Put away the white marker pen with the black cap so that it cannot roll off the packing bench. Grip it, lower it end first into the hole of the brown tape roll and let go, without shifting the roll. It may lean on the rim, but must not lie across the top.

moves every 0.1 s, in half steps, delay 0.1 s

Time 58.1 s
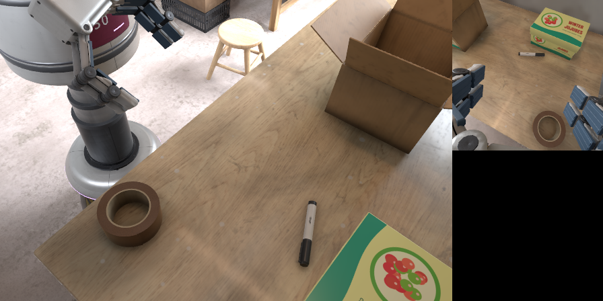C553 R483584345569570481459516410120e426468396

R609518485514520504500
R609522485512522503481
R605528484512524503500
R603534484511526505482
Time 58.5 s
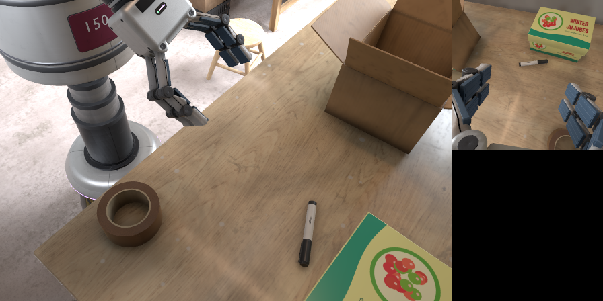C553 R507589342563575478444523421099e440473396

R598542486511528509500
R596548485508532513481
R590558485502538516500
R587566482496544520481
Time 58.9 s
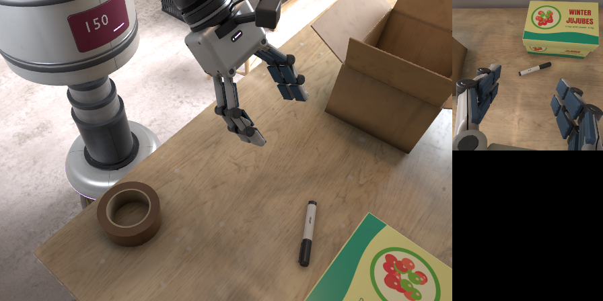C553 R524598339551581470428522434078e456483396

R570566488493542521500
R552552490490534515500
R540542487489530511500
R536542486487528508489
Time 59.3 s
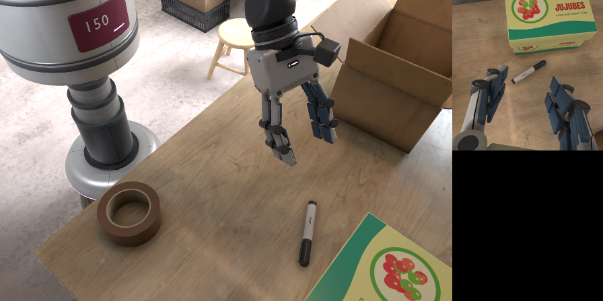C553 R537611337530583454410508456066e472495399

R540562489485532508500
R544584489483538508485
R540598489485540506500
R533602492488538503500
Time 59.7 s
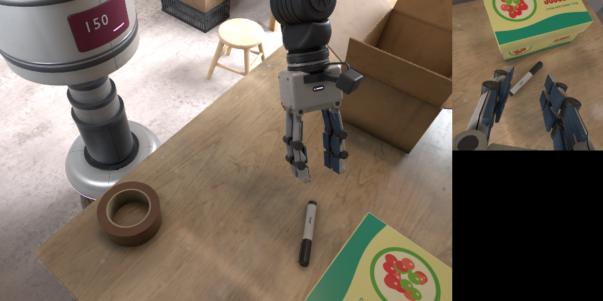C553 R544626335514580442403501477048e485516402

R523598493490534499500
R517590496492528497500
R511570495494520497500
R504550497496514498500
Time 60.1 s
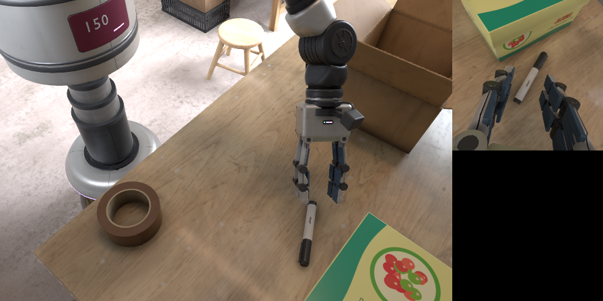C553 R548644334502577436400500498048e490542404

R502526498
R500512500498502500500
hold
R498500500500500500500
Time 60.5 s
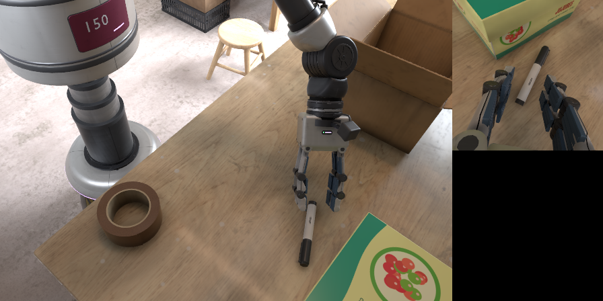C553 R548647334500576435400501501048e490547405

hold
R500500498
hold
hold
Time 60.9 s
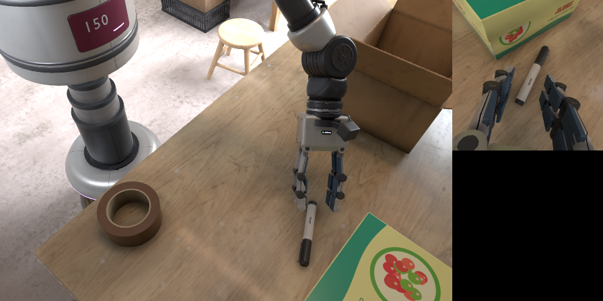C553 R548647334500576435400501501048e490547405

R498508496
R499518492500500500493
R499528490
R499530490498500498490
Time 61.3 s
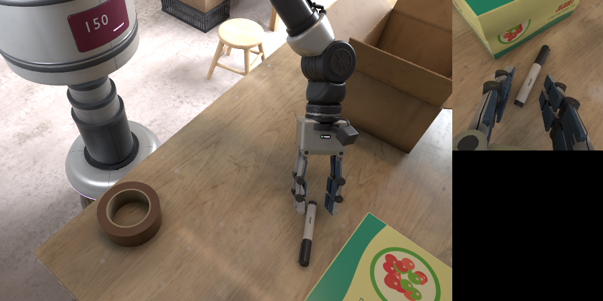C553 R548650333500576436400501501043e490551404

R499526494
R498518496
R500510498
hold
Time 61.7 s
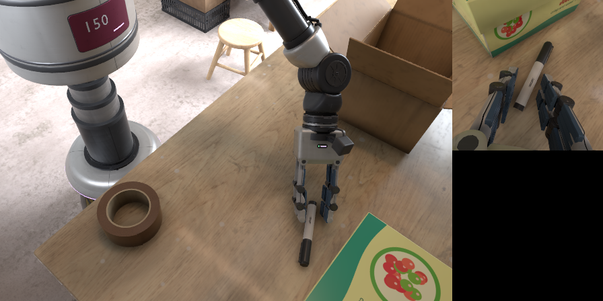C553 R548654332501576435400502501038e489556404

hold
R502500500500500500462
hold
hold
hold
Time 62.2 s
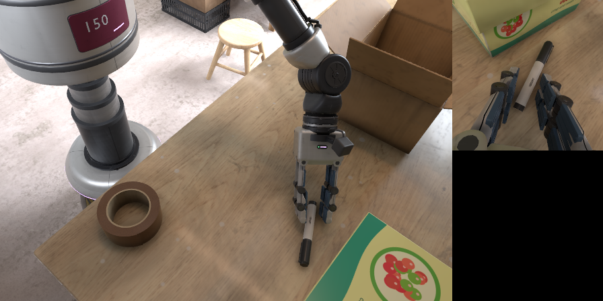C553 R548654332501576435400502501028e489557404

hold
hold
hold
hold
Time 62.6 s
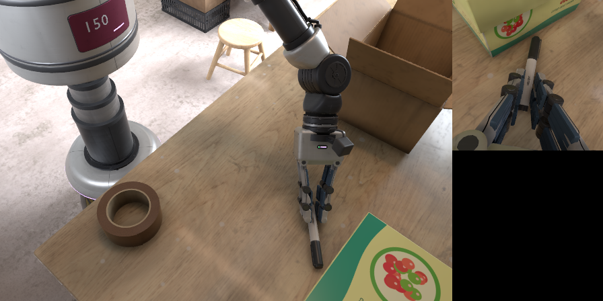C553 R548654332501576435400502501016e489557404

R498498500
R490484499501496506500
R478466501501490512500
R455446503501480522500
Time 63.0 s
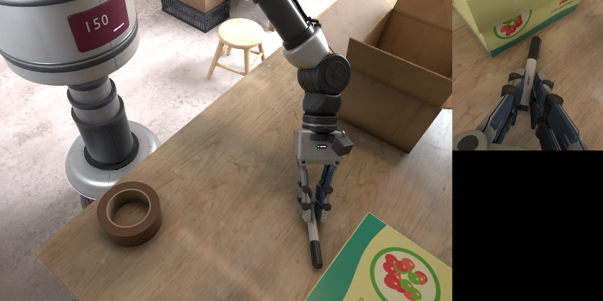C553 R546651332500576435400498498015e489551403

R433438506502470531500
R413436506504464535500
R398444508504464537500
R390450507503464539500
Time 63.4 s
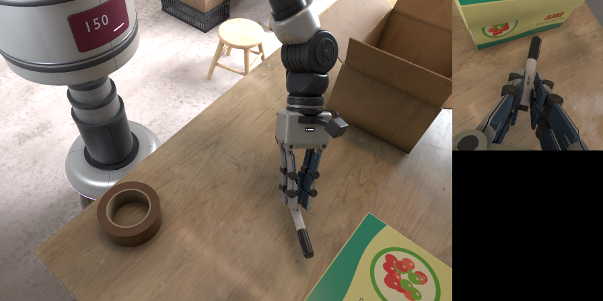C553 R533640333499577436405480477015e486525400

R388456507505464539500
R386462506505462539500
R386468506506462537500
R384472506504464537500
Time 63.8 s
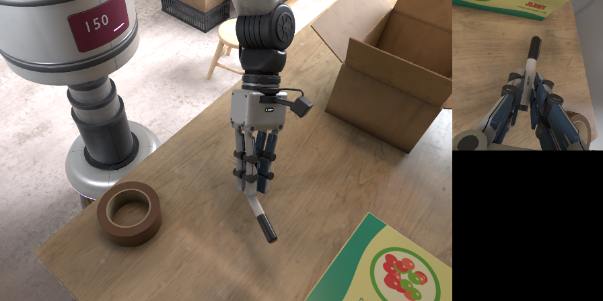C553 R507631335496578438425456450015e478508397

R384476506504464537500
R384480508504462537500
R382482508506460537500
R382484508506460537500
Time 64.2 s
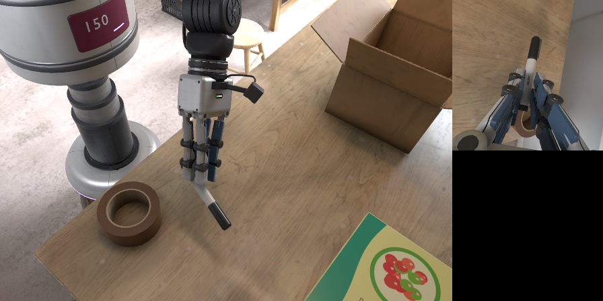C553 R487626336494578438450444434015e469498393

R382486506506458537500
R384490506506456537500
R386492506506454537500
R396498508504456535500
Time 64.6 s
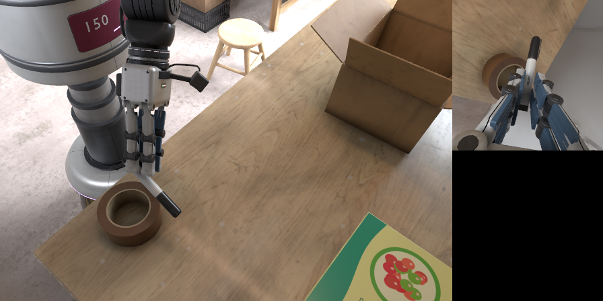C553 R460624338493579439493439421015e457492387

R415500506502460531500
R437502504501470522500
R461500503502480514500
R482500502
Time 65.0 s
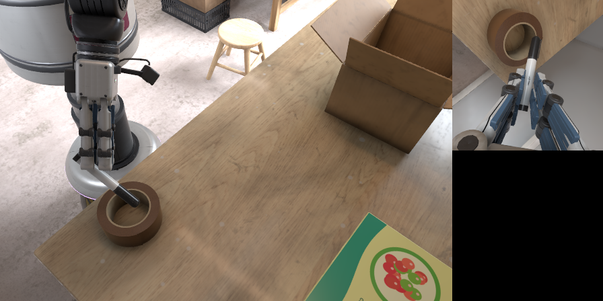C553 R447624339494579439520441422015e449491382

R494500499
hold
hold
hold
R502514498500500502500
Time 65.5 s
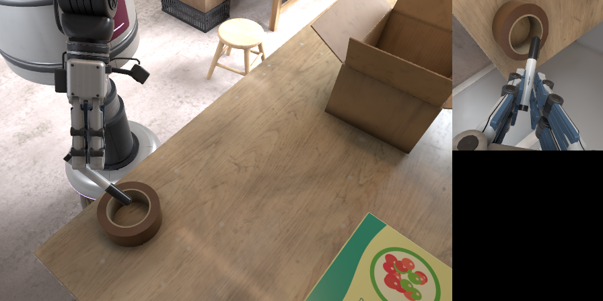C553 R446624339494579439523442422015e448491381

R506530497502498502500
R513550495502498502500
R517558492502496502500
R517554492
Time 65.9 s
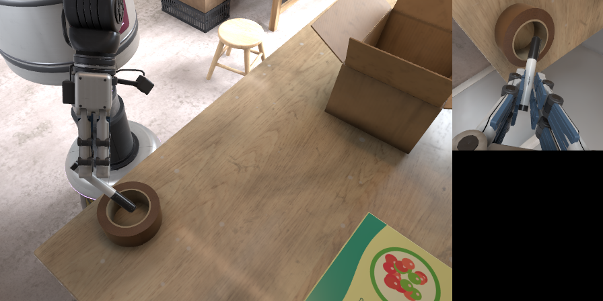C553 R448632338493580440525443422015e452499378

R515544492
R511530495500498500500
R508522497
hold
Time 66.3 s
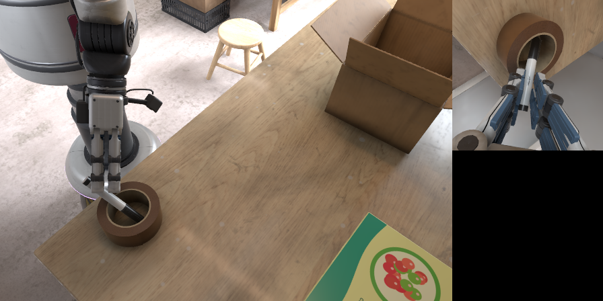C553 R451639337493580440526443422015e455506375

R502504500
hold
hold
R500500500502500500514
hold
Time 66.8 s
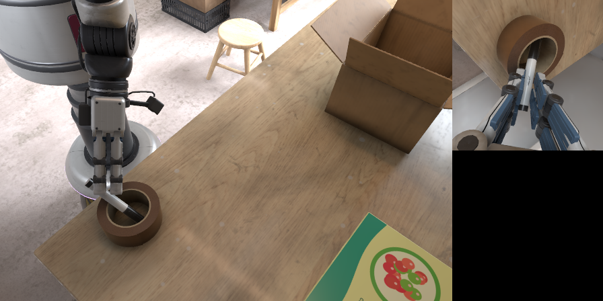C553 R451640337494580440526443422015e455507375

hold
hold
hold
hold
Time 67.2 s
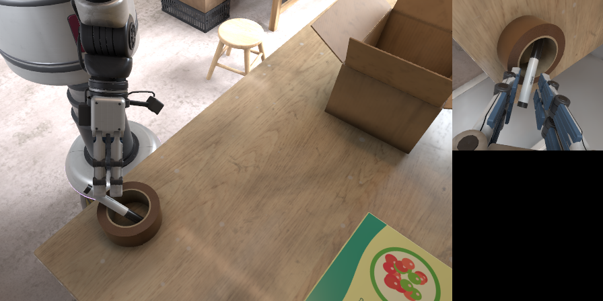C553 R451640337493580440526444422030e455506375

R502494504
R501484512
R501466522504498498519
R502450531506498499500
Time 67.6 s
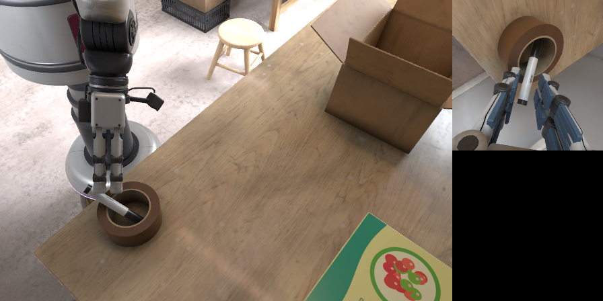C553 R451637339494581441527445421030e455503377

R504434537506500499540
R505422541504500498540
R505418539504500497540
R504426535505500495536
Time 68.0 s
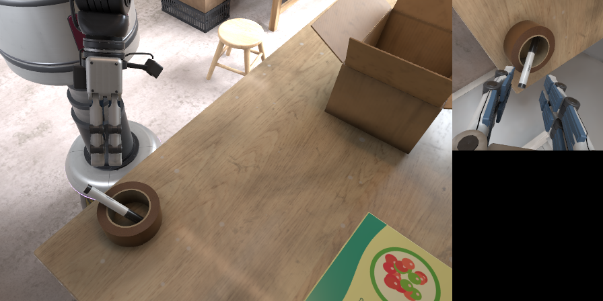C553 R452622347496583444526447419057e452487387

R501442524502502496500
R502462516500502498500
R503478508500502498500
hold
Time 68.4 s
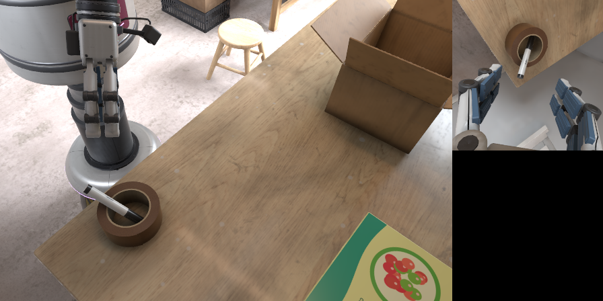C553 R452612351497584445524447418084e448478395

R498498500
hold
R500500500
hold
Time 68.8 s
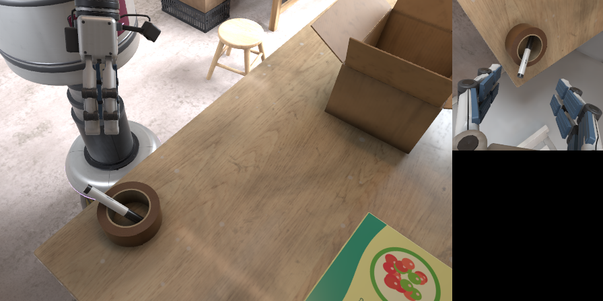C553 R452612351497584445524447418084e448477395

hold
hold
hold
hold
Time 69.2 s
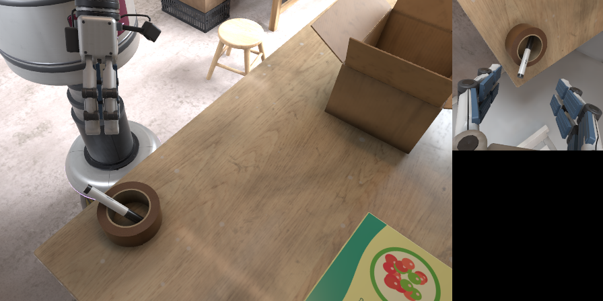C553 R452612351497584445524447418084e448477395

hold
hold
hold
hold
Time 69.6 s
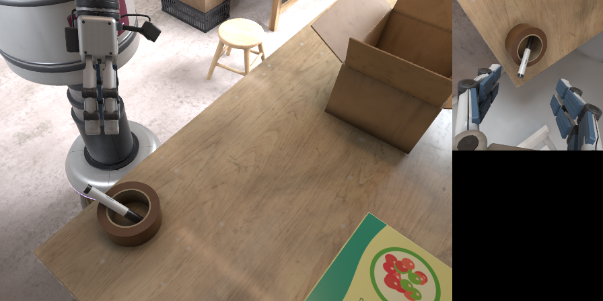C553 R452612351497584445524447418084e448477395

done
